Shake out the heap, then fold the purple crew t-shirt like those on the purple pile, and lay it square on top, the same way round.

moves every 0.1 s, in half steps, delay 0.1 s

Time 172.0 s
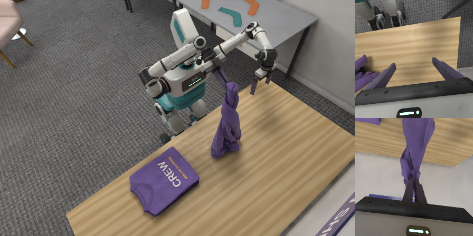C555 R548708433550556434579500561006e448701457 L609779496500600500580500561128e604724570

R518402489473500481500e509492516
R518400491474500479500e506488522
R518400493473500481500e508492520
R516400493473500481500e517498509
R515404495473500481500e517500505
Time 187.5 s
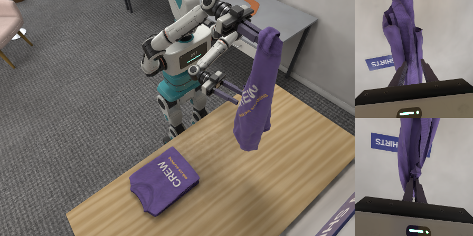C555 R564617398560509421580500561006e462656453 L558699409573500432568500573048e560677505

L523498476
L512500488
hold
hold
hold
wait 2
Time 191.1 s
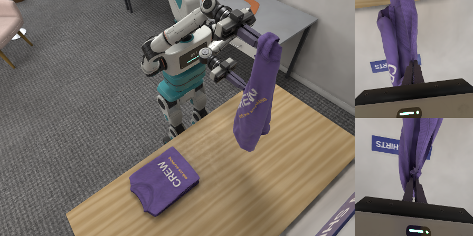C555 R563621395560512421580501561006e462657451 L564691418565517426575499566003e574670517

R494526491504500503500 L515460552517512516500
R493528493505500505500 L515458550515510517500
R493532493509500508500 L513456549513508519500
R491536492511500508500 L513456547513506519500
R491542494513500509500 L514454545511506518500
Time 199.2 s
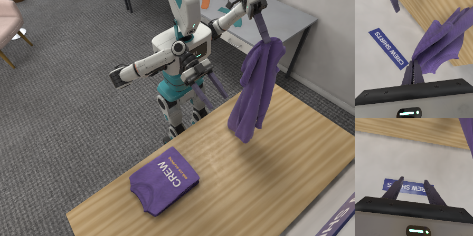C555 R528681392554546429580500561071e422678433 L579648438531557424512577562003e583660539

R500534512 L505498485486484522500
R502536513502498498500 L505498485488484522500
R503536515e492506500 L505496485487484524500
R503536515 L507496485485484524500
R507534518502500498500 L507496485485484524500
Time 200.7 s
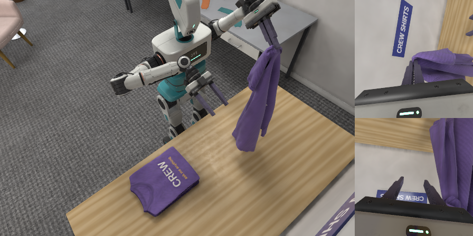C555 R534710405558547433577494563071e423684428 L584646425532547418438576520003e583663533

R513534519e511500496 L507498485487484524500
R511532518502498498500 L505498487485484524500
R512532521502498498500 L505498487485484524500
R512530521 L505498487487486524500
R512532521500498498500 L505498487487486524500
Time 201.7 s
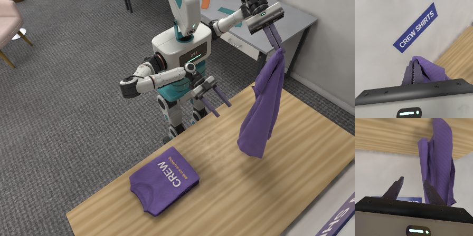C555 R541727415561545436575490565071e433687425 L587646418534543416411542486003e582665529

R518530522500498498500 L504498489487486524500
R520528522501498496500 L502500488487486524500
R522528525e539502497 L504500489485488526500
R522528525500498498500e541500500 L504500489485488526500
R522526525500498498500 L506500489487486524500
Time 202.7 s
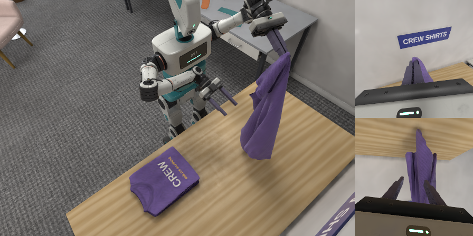C555 R552742428566542438573485567071e454691423 L589646412534539415409491459003e581668526

R512514514 L503500494491492513500
R505506507
hold
hold
hold
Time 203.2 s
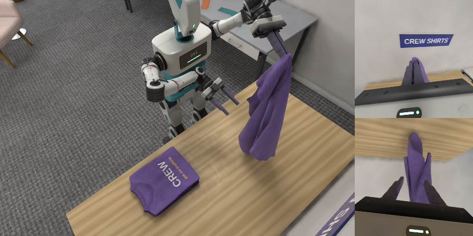C555 R555746432567542438572485567071e460693423 L589646410536537414413480455003e581668525

L500500500500500502500
hold
hold
L500498500
hold
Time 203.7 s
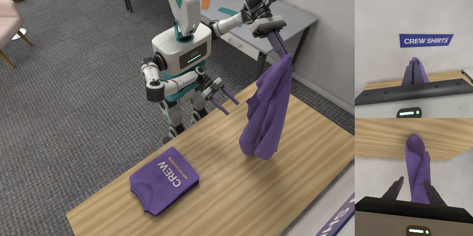C555 R555745432567542438572485568071e460693423 L589646410535538414413479455003e581668525

hold
hold
hold
hold
hold
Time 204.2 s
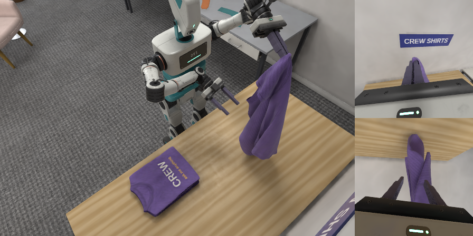C555 R555745432567542438572485568071e460693423 L589646410535538414413479455003e581668525

hold
hold
hold
hold
hold
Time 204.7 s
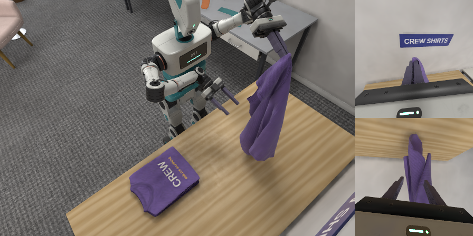C555 R555745432567542438572485568071e460693423 L589646410535538414413479455003e581668525

hold
hold
hold
hold
hold
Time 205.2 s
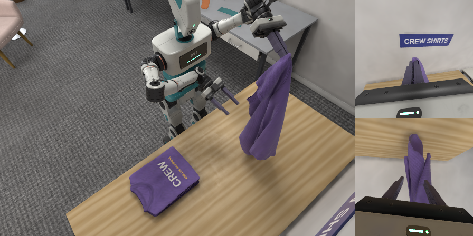C555 R555745432567542438572485568071e460693423 L589646410535538414413479455003e581668525

hold
hold
hold
hold
hold
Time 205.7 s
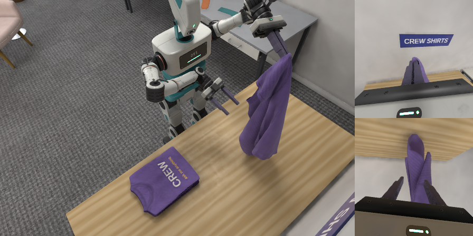C555 R555745432567542438572485568071e460693423 L589646410535538414413479455003e581668525

hold
hold
hold
hold
hold
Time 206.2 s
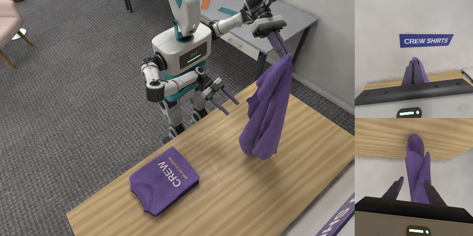C555 R555745432567542438572485568071e460693423 L589646410535538414413479455003e581668525

hold
hold
hold
hold
hold
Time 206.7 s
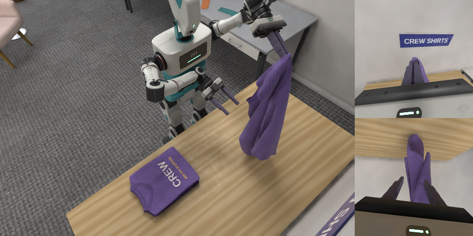C555 R555745432567542438572485568071e460693423 L589646410535538414413479455003e581668525

hold
hold
hold
hold
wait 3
R502498498498494498497
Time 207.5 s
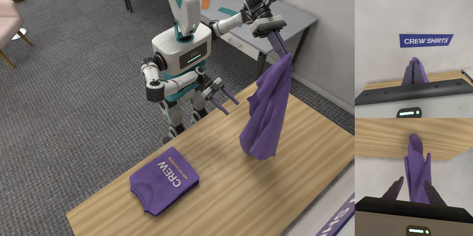C555 R555745432567542438572485568071e460693423 L589646410535538414413479455003e581668525

R507496495494488497500
R508494491491480494500
R510492492489476494500
R507494493493480495495
R507496495494488497500
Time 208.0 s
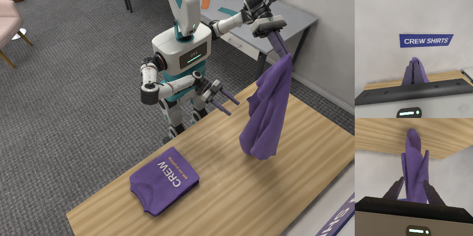C555 R557744430576536446562486577068e452695421 L589646410535538414413479455003e581668525

R506498499496490497500
R513500515498486498500e482554486
R517498519498486498500e476620475
R505494495496492497500e463658483 Le500502500
R499494484494494497497e464662499
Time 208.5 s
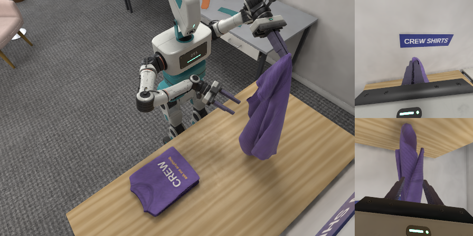C555 R560743432583532455551487585063e443717417 L589646410535538414413479455003e581668525

R505494497494490497500e479656516
R505494495494490497500e489658535
R496498477494496497500e486634542
R494502477495498495500e480572529
R500500488495494495500e478518510
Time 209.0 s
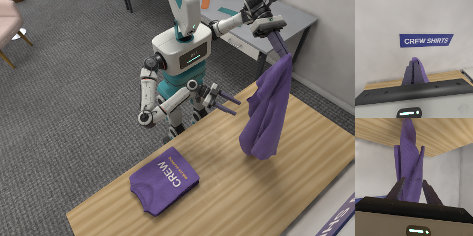C555 R560742429586530459545490589060e439748423 L589646410535538414413479455003e581668525

R505496493495490495500e477498502
R510496492493482495500
R515496487489476494495
R515496485487472493500
R517494485489472492493
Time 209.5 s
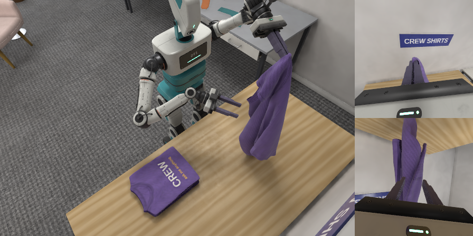C555 R562742425592523469533495594060e431749424 L589646410535538414413479455003e581668525

R530494483493478493500
R545496486495484493500
R556498494497490495500
R559498499499494496500
R549498501500496498500
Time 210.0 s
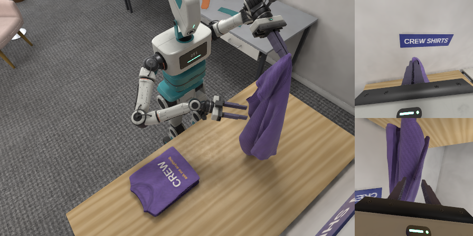C555 R574741422598515486514500599053e436745422 L589646410535538414413479455003e580668525

R533500500500496500500
R516500501
R504500501
hold
hold
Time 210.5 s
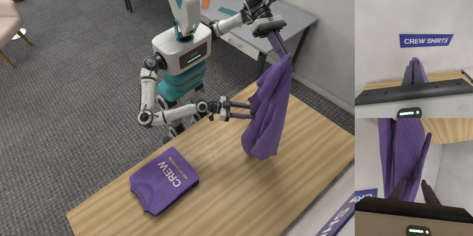C555 R580741422598514489512500599053e440744421 L589646410535538414413479455003e580668525

hold
hold
hold
hold
hold
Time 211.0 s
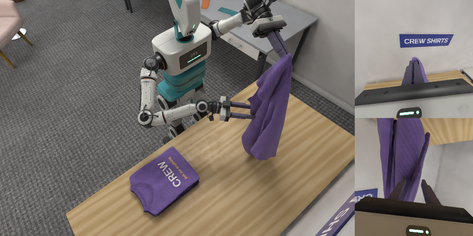C555 R580741422598514489512500599053e440744421 L589646410535538414413479455003e581668525

hold
hold
hold
hold
hold
hold
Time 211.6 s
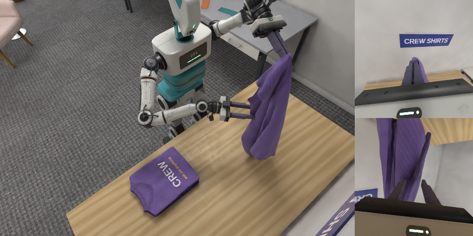C555 R580741422598514489512500599053e440744421 L589646410535538414413479455003e581668525

hold
hold
hold
hold
hold
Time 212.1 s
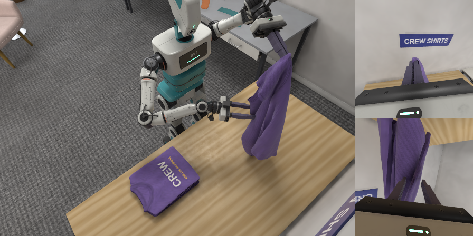C555 R580741422598514489512500599053e440744421 L589646410535538414413479455003e581668525

hold
hold
hold
hold
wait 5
R505502505500500498481
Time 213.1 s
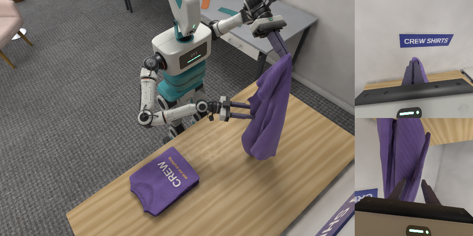C555 R580741422598514489512500599053e440744421 L589646410535538414413479455003e581668525

R508504510500500498478
R511506506500500500500
R512506500
R510504500
hold
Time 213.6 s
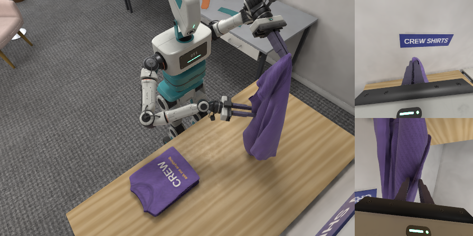C555 R582742423598514489512500599031e442746422 L589646410535538414413479455003e580668525

hold
R498500500500500500490
R498500500500500500469
hold
hold
